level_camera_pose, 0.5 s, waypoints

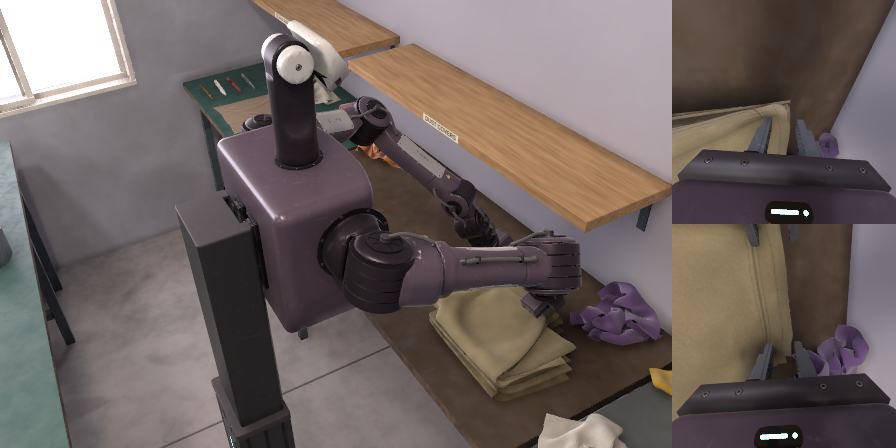R 445 1116 1125, 33 86 38, 76 -48 44, 28. L 372 1115 1249, 52 85 5, 75 -48 45, 34. Base. Camera 1176, -4 59 80, 100 7 0
R611779531533586538576452544028 L593779562552585505575452545034 B500500500

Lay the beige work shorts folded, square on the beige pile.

R619774533543579544569440540040 L599774567562578510568440541040
